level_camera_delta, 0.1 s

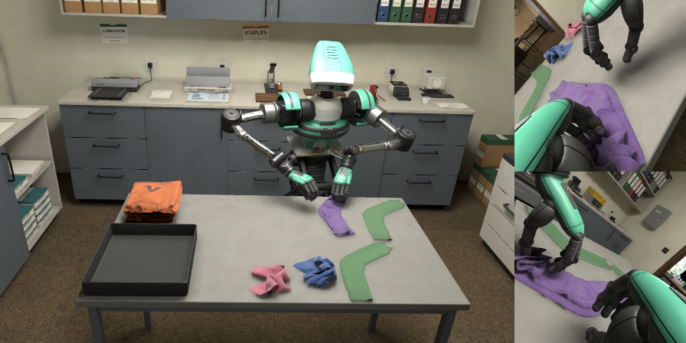R 269 957 1719, 32 93 -21, 78 -38 -50, 21, tips 15 29 124, 21 65 125, 4 65 125, -13 65 122, -28 68 110. L 400 983 1779, -2 100 -3, 43 3 90, 38, tips 15 -21 124, 21 -73 125, 4 -73 125, -13 -74 122, -28 -75 109. Base. Camera 1012, 1 44 90, 100 -3 0

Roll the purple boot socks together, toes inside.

R500500500500500500501t500501500i500500500m500501501r500500500l500500500 L500497501485500507502t500500500i500500500m500499500r500500500l500499500 B500500500
